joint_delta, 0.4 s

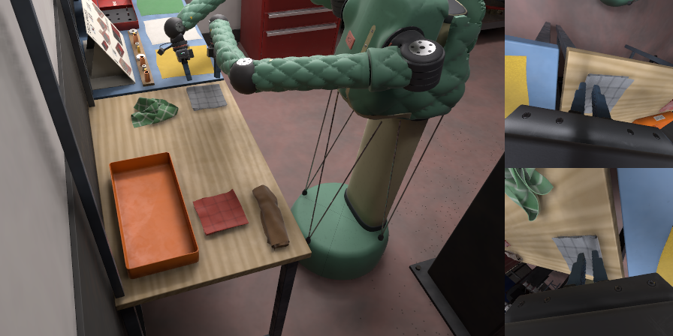R joints 70 70 -86 103 -68 69 27, 681 -403 911, -13 51 -85, -8 -86 -50, 13. L joints 78 -20 -100 76 75 -105 100, 557 -404 905, 14 37 -92, -6 93 37, 13. Torso joints 734. Base. Camera 967 1176 2011, -25 -65 -72, -95 31 5

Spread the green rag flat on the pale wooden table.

R501501501501500501498500 L501504502507498502503500 B500500500
